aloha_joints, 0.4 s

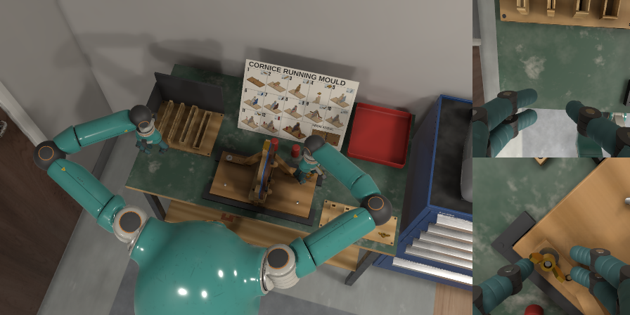R joints 104 74 -84 105 95 -78 -87, 499 -247 61, 0 0 -100, -77 64 0, 36, tips 0 -26 145, 12 27 147, -12 27 147. L joints 118 98 -83 125 -72 87 -37, 397 304 177, 0 0 -100, 1 -100 0, 28, tips 0 23 146, 12 -22 147, -12 -22 147. Torso joints 414. Base. Camera -265 -246 1718, 41 15 -90, 28 -96 -3
[2.053, 1.709, -1.455, 2.179, -1.253, 1.519, -0.653, 0.22, 0.000, 0.023, 0.146, 0.012, -0.022, 0.147, -0.012, -0.022, 0.147, 1.810, 1.295, -1.467, 1.840, 1.657, -1.354, -1.512, 0.28, 0.000, -0.026, 0.145, 0.012, 0.027, 0.147, -0.012, 0.027, 0.147, 0.414, 0.000, 0.000, 0.000]

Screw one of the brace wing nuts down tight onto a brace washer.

[2.053, 1.710, -1.456, 2.179, -1.253, 1.519, -0.654, 0.22, 0.000, 0.023, 0.146, 0.012, -0.022, 0.147, -0.012, -0.021, 0.146, 1.796, 1.346, -1.455, 2.003, 1.630, -1.344, -1.460, 0.28, 0.000, -0.026, 0.145, 0.012, 0.027, 0.147, -0.012, 0.027, 0.147, 0.414, 0.000, 0.000, 0.000]
